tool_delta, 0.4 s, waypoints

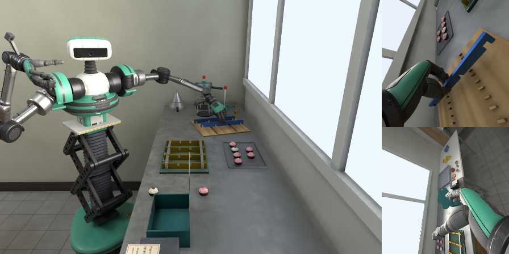R -502 164 1064, 100 4 8, 5 40 -92, 96, tips 15 -12 123, 21 106 124, 4 106 125, -13 107 122, -28 104 102. L 201 608 1745, 43 90 1, -27 12 96, 3, tips 16 -38 124, 23 -56 125, 7 -56 125, -9 -41 57, -21 -40 52. Base. Camera 660, 0 35 94, 100 0 0

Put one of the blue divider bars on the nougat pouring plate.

R500500499 L503467449496498489497t501484495i499506498m499508496r499499499l500500500 B500500500
